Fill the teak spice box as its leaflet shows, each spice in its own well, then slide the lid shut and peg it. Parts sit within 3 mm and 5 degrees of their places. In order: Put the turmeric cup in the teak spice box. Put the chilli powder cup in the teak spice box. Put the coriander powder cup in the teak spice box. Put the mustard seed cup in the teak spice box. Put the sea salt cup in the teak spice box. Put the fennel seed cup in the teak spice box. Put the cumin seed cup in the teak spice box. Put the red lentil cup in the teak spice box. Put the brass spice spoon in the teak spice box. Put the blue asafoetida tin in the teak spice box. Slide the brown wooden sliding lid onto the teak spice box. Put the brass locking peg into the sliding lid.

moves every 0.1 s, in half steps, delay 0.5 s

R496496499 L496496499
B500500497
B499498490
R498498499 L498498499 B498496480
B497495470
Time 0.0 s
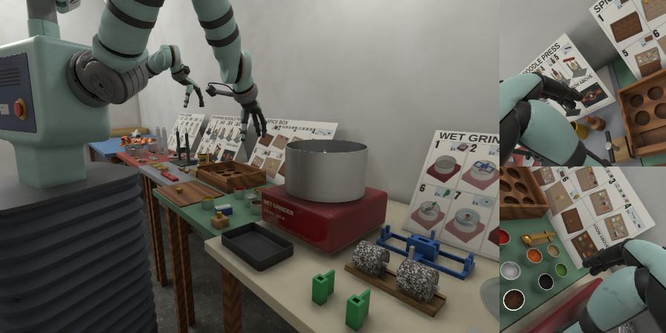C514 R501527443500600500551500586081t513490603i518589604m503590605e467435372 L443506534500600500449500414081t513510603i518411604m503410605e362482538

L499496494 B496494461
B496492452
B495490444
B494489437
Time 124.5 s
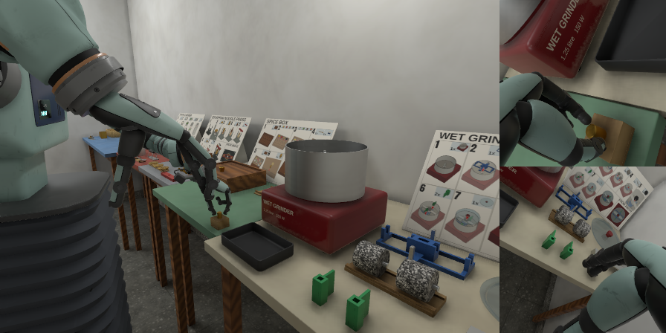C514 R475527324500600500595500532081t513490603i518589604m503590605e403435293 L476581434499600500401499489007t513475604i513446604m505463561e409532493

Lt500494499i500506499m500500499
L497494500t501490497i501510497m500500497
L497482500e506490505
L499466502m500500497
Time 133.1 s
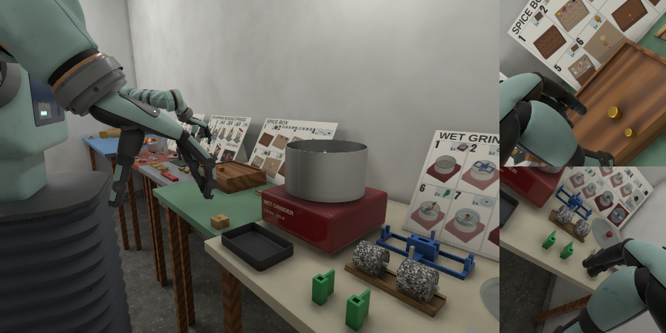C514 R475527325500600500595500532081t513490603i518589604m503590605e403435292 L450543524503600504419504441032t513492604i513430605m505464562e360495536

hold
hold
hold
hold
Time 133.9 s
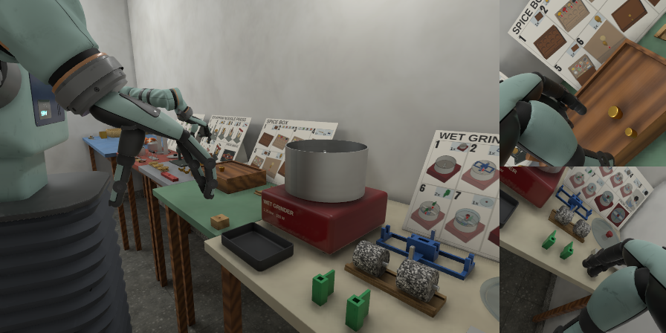C514 R475527325500600500595500532081t513490603i518589604m503590605e403435293 L450543524502600503419504441032t513492604i513430605m505464562e360494536

hold
hold
hold
hold
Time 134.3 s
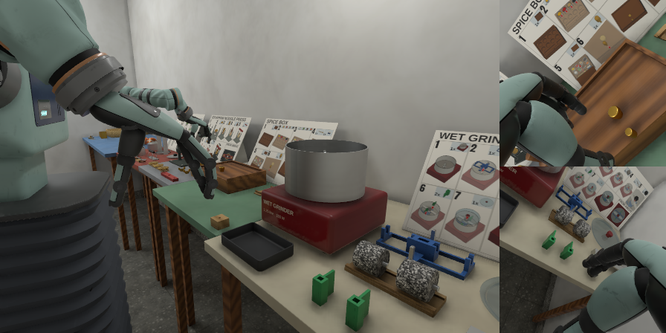C514 R475527325500600500595500532081t513490603i518589604m503590605e403435293 L450543524502600503419504441032t513492604i513430605m505464562e360494536

done
